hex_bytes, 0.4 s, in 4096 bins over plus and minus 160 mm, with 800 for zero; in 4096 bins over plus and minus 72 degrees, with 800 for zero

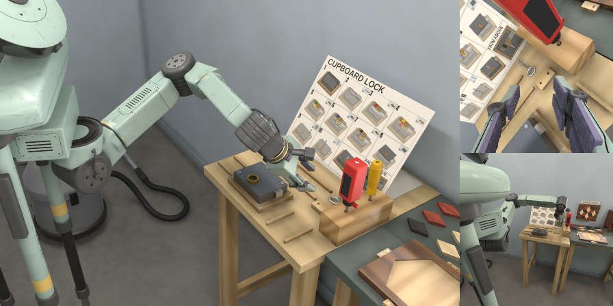R 196 772 985, 57 76 32, -23 52 -82, 45. Base. Camera 932, 0 58 82, 100 0 0

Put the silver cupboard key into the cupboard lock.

6967439E16947C8C83A0C800800800
